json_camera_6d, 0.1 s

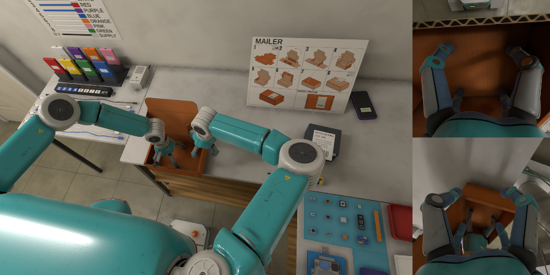R -9 31 875, -3 37 93, -65 70 -30, 88, tips 0 -51 123, 50 0 123, 0 51 123, -54 0 123. L -156 76 988, 13 47 87, -85 50 -15, 110, tips 0 61 123, 64 0 123, 0 -62 123, -63 0 123. Base. Camera 1653, -13 -47 -87
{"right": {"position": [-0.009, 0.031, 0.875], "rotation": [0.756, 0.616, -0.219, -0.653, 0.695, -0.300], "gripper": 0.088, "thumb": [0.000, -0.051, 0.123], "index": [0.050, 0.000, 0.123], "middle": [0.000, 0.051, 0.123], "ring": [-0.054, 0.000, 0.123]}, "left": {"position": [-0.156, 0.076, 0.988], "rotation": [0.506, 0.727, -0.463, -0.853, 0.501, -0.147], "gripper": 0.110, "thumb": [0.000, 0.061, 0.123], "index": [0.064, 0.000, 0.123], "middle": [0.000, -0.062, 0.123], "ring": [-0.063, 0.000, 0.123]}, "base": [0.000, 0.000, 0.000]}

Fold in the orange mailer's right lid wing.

{"right": {"position": [0.017, 0.038, 0.868], "rotation": [0.813, 0.551, -0.190, -0.581, 0.740, -0.340], "gripper": 0.088, "thumb": [0.000, -0.050, 0.123], "index": [0.050, 0.000, 0.123], "middle": [0.000, 0.051, 0.123], "ring": [-0.053, 0.000, 0.123]}, "left": {"position": [-0.158, 0.087, 1.000], "rotation": [0.500, 0.729, -0.468, -0.858, 0.489, -0.156], "gripper": 0.095, "thumb": [0.000, 0.056, 0.124], "index": [0.056, 0.000, 0.125], "middle": [0.000, -0.054, 0.125], "ring": [-0.055, 0.000, 0.125]}, "base": [0.000, 0.000, 0.000]}
